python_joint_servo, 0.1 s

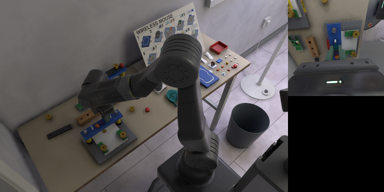R joints -37 23 96 0 61 126, 430 198 117, 0 0 -100, -100 -1 0, 15. Torso joints 365. Base. Camera -125 396 945, 51 -38 -77, -62 -79 -2
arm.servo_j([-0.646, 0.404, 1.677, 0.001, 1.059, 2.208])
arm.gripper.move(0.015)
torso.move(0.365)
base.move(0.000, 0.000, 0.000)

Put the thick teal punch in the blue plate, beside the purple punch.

arm.servo_j([-0.646, 0.418, 1.690, 0.001, 1.031, 2.207])
arm.gripper.move(0.000)
